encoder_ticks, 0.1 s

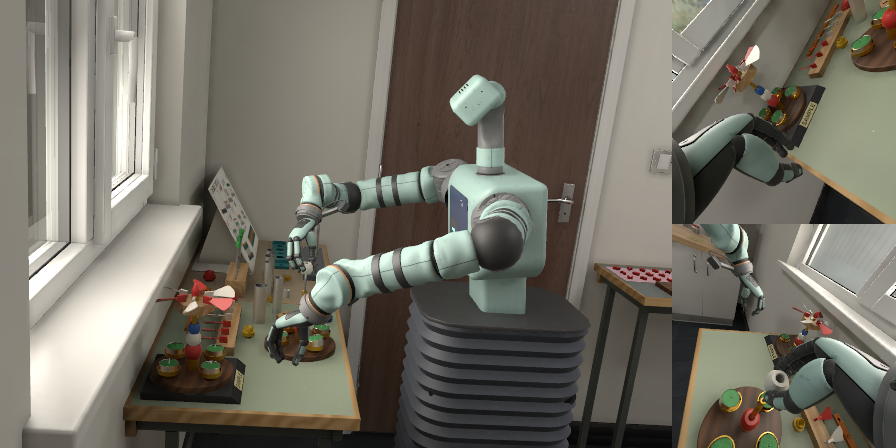R joints 72 35 -53 102 91 -73 56, 467 62 204, -23 26 -94, 69 72 3, 23, tips 13 20 104, 21 56 105, 5 56 106. L joints 61 92 -74 105 97 -33 13, 499 377 113, 0 0 -100, -91 42 0, 19, tips 13 -24 105, 20 -55 105, 5 -55 105. Torso joints 240. Base. Camera 532 1634 689, -8 -97 -23, -99 6 9
2870,2445,1444,3207,3084,1220,2683,23,13,20,104,21,56,105,5,56,106,2743,3094,1203,3238,3149,1675,2193,19,13,-24,105,20,-55,105,5,-55,105,240,0,0,2048

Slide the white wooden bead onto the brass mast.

2867,2441,1439,3205,3074,1221,2683,8,13,32,101,20,51,103,5,49,103,2743,3094,1203,3238,3149,1675,2193,19,13,-24,105,20,-55,106,5,-55,105,240,0,0,2048
